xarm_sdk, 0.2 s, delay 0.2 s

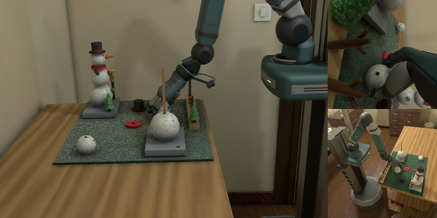R 504 47 43, 35 -41 -84, 70 72 -6, 61, tips 15 8 124, 21 84 125, 4 84 125. Base. Camera 467 1360 517, 2 -94 -34, -100 -1 -3
arm.set_servo_cartesian([504.4, 47.0, 43.1, -175.9, 32.8, 138.1])
arm.set_gripper_position(539)
arm.move_thumb(15.0, 7.9, 124.4)
arm.move_index(21.0, 83.6, 125.5)
arm.move_middle(3.9, 84.2, 125.3)
base.move(0.0, 0.0, 0.0)

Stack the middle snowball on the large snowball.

arm.set_servo_cartesian([503.8, 61.0, 96.3, -175.8, 32.8, 139.7])
arm.set_gripper_position(406)
arm.move_thumb(16.0, 25.2, 123.3)
arm.move_index(20.4, 72.8, 124.7)
arm.move_middle(4.1, 77.9, 124.5)
